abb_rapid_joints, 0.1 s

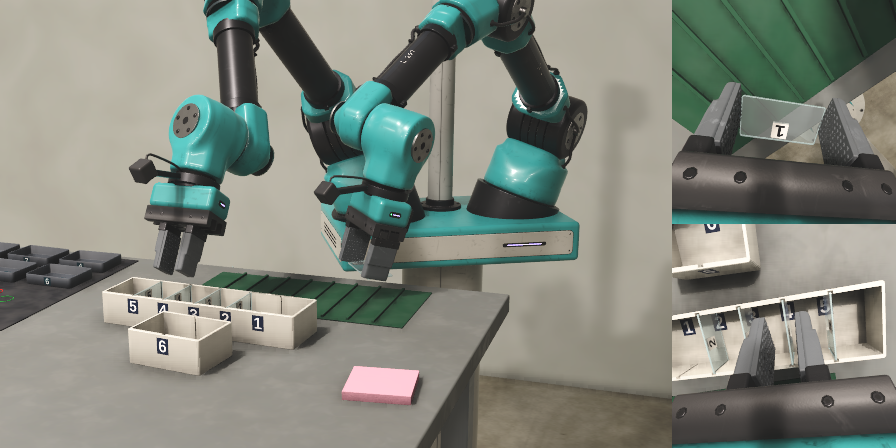R joints 21 35 99 -73 22 -110, 695 -557 80, 43 -26 -86, -53 -85 0, 22. L joints -43 66 72 -4 45 -30, 602 -287 42, 0 -28 -96, -97 -24 7, 69. Camera 1993 -559 445, -96 16 -24, 17 99 0
T_ROB_R: MoveAbsJ [21.0,35.0,98.6,-72.5,21.8,-110.2], vmax, fine, tool0;
T_ROB_R: g_MoveTo 21.6;
T_ROB_L: MoveAbsJ [-42.7,65.9,72.0,-4.3,44.9,-29.9], vmax, fine, tool0;
T_ROB_L: g_MoveTo 68.9;

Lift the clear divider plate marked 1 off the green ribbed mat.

T_ROB_R: MoveAbsJ [20.9,35.0,98.7,-72.6,21.8,-110.1], vmax, fine, tool0;
T_ROB_L: MoveAbsJ [-41.1,67.7,63.4,3.5,56.0,-20.6], vmax, fine, tool0;
T_ROB_L: g_MoveTo 63.0;
